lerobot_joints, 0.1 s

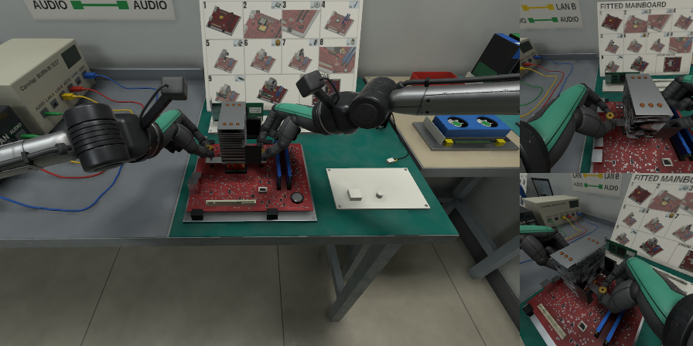R joints 122 43 -122 102 99 -17 47, 579 -18 69, -12 56 -82, 95 31 7, 5, tips 15 31 124, 16 57 126, 7 45 62, -10 43 56, -22 41 51. L joints 91 59 -85 121 37 -54 107, 576 94 76, 24 -53 -81, -95 -31 -8, 5, tips 18 -32 125, 16 -59 126, 7 -45 63, -10 -43 56, -22 -42 51. Torso joints 161. Base. Camera 191 -2 402, 70 -2 -72, -2 -100 1
{"right_j1.pos": 121.7, "right_j2.pos": 42.7, "right_j3.pos": -121.6, "right_j4.pos": 101.8, "right_j5.pos": 98.7, "right_j6.pos": -16.8, "right_j7.pos": 46.8, "right_grip.pos": 5, "right_thumb_x.pos": 15.3, "right_thumb_y.pos": 30.8, "right_thumb_z.pos": 124.0, "right_index_x.pos": 15.9, "right_index_y.pos": 56.7, "right_index_z.pos": 125.7, "right_middle_x.pos": 6.6, "right_middle_y.pos": 45.0, "right_middle_z.pos": 62.4, "right_ring_x.pos": -10.1, "right_ring_y.pos": 43.3, "right_ring_z.pos": 55.7, "right_little_x.pos": -21.9, "right_little_y.pos": 41.5, "right_little_z.pos": 51.0, "left_j1.pos": 90.8, "left_j2.pos": 58.6, "left_j3.pos": -85.3, "left_j4.pos": 121.2, "left_j5.pos": 37.2, "left_j6.pos": -54.1, "left_j7.pos": 106.8, "left_grip.pos": 6, "left_thumb_x.pos": 17.8, "left_thumb_y.pos": -31.6, "left_thumb_z.pos": 124.6, "left_index_x.pos": 15.7, "left_index_y.pos": -58.6, "left_index_z.pos": 125.5, "left_middle_x.pos": 6.6, "left_middle_y.pos": -45.2, "left_middle_z.pos": 63.5, "left_ring_x.pos": -9.8, "left_ring_y.pos": -42.8, "left_ring_z.pos": 56.0, "left_little_x.pos": -21.6, "left_little_y.pos": -41.9, "left_little_z.pos": 51.1, "t1.pos": 161.1, "forward.pos": 0.0, "left.pos": 0.0, "turn_left.pos": 0.0}

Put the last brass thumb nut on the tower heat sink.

{"right_j1.pos": 121.8, "right_j2.pos": 42.7, "right_j3.pos": -121.9, "right_j4.pos": 101.8, "right_j5.pos": 98.2, "right_j6.pos": -16.4, "right_j7.pos": 47.4, "right_grip.pos": 0, "right_thumb_x.pos": 17.1, "right_thumb_y.pos": 48.5, "right_thumb_z.pos": 118.5, "right_index_x.pos": 19.1, "right_index_y.pos": 40.0, "right_index_z.pos": 119.3, "right_middle_x.pos": 6.5, "right_middle_y.pos": 44.9, "right_middle_z.pos": 62.2, "right_ring_x.pos": -10.3, "right_ring_y.pos": 43.6, "right_ring_z.pos": 55.5, "right_little_x.pos": -21.3, "right_little_y.pos": 41.0, "right_little_z.pos": 51.4, "left_j1.pos": 90.8, "left_j2.pos": 58.6, "left_j3.pos": -85.3, "left_j4.pos": 121.2, "left_j5.pos": 37.2, "left_j6.pos": -54.1, "left_j7.pos": 106.8, "left_grip.pos": 0, "left_thumb_x.pos": 17.7, "left_thumb_y.pos": -40.6, "left_thumb_z.pos": 122.4, "left_index_x.pos": 17.0, "left_index_y.pos": -50.1, "left_index_z.pos": 122.7, "left_middle_x.pos": 6.6, "left_middle_y.pos": -45.3, "left_middle_z.pos": 63.6, "left_ring_x.pos": -10.1, "left_ring_y.pos": -43.5, "left_ring_z.pos": 55.9, "left_little_x.pos": -21.2, "left_little_y.pos": -41.9, "left_little_z.pos": 51.2, "t1.pos": 161.1, "forward.pos": -0.1, "left.pos": 0.0, "turn_left.pos": 0.0}
